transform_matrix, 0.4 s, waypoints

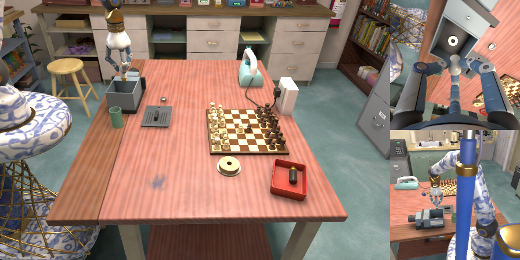R 393 254 184, -1 0 -100, 100 -1 -1, 17, tips 0 -17 145, 14 8 145, -15 8 145. Base. Camera 696 -724 637, -1 79 -61, 100 2 2
matrix: 0.010 1.000 -0.006 0.393 1.000 -0.010 0.005 0.254 0.005 -0.006 -1.000 0.184; gripper: 0.017; thumb: 0.000 -0.017 0.145; index: 0.014 0.008 0.145; middle: -0.015 0.008 0.145
base: 0.000 0.000 0.000

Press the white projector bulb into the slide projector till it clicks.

matrix: 0.010 1.000 -0.007 0.380 1.000 -0.010 0.005 0.262 0.005 -0.007 -1.000 0.128; gripper: 0.023; thumb: 0.000 0.013 0.126; index: -0.019 -0.014 0.115; middle: 0.018 -0.013 0.116
